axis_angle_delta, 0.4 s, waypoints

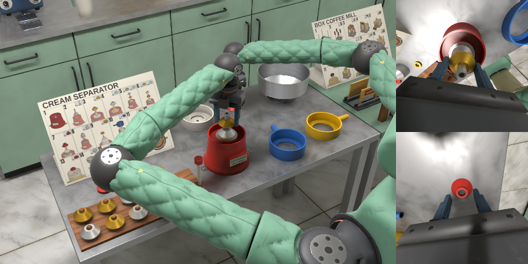R 992 -108 51, 0 0 -100, 100 5 0, 50. L 713 97 178, 0 0 -100, -78 -63 0, 58. Base. Camera -319 736 1046, 71 -36 -60, -48 -88 -3

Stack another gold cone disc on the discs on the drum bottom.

right position: 0.0 0.0 0.0
left position: 0.0 0.0 -3.8; gripper: 4.8
base: 0.0 0.0 0.0
